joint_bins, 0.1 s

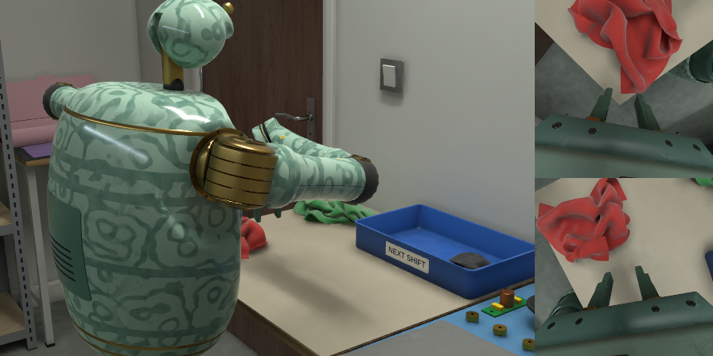R joints 83 -9 -85 88 -144 97 -13, 395 183 920, 12 29 -95, 98 -19 6, 40. L joints 91 101 -95 139 -128 96 -43, 288 399 915, 1 0 -100, -80 -60 -1, 40. Torso joints 295. Base. Camera -488 -1200 1491, 52 81 -28, 84 -54 -2

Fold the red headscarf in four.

128 120 120 125 128 119 155 93 128 134 125 125 129 124 135 93 128 128 128 128
